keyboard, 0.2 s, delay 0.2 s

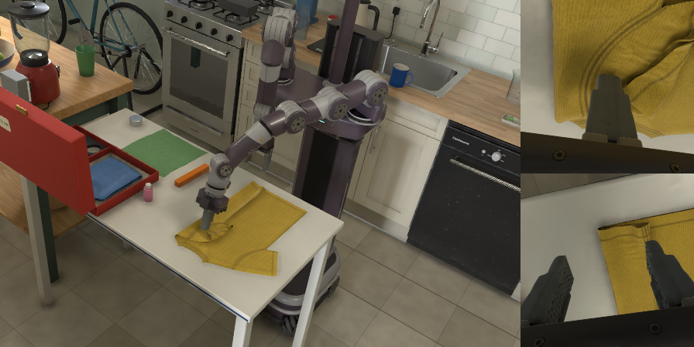R 127 1142 1672, 0 100 1, 81 0 -59, 71. L -34 1217 1383, -16 96 -21, 81 0 -59, 0. Base. Camera 2048, 7 58 81, 99 -12 0

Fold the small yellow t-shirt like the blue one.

R> d7 f1 s5 L> d12 f1 s8
